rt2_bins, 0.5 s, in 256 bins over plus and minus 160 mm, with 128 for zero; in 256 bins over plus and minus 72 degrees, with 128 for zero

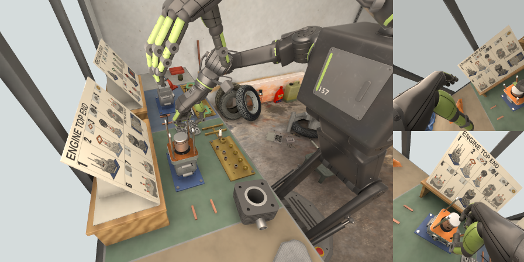R 500 -157 230, 0 1 -100, 100 2 0, 18, tips 17 24 107, 17 70 108, 6 44 74, -10 41 70, -22 39 59. L 529 27 507, 0 0 -100, -100 0 0, 96, tips 15 12 123, 21 -106 124, 4 -106 125, -13 -107 122, -28 -104 102. Base. Camera 610 320 623, -20 -73 -65, -95 30 -4

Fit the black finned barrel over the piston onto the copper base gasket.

0 128 128 182 128 128 128 207 128 128 128 128 128 128 128 128 128 127 128 126 128 128 128 128 128 128 128 128 128 0 128 128 128 128 128 128 128 128 128 128 128 128 128 128 128 128 128 128
